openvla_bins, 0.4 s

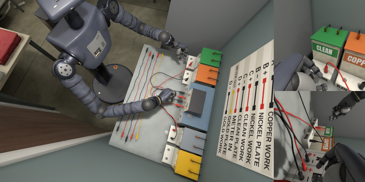R 248 43 872, 83 31 47, 30 -95 10, 7, tips 14 31 125, 15 62 125, 7 43 74, -10 40 66, -21 39 59. L 325 -236 921, 30 70 65, -89 45 -7, 6, tips 15 -32 124, 16 -62 125, 7 -44 74, -10 -40 66, -22 -40 59. Base. Camera 975, -5 -26 -97

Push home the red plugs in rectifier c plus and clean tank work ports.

129 156 132 140 131 126 19 128 128 128 128 128 128 128 128 128 128 128 128 128 128 128 170 119 152 128 128 128 18 128 128 128 128 128 128 128 128 128 128 128 128 128 128 128 128 128 128
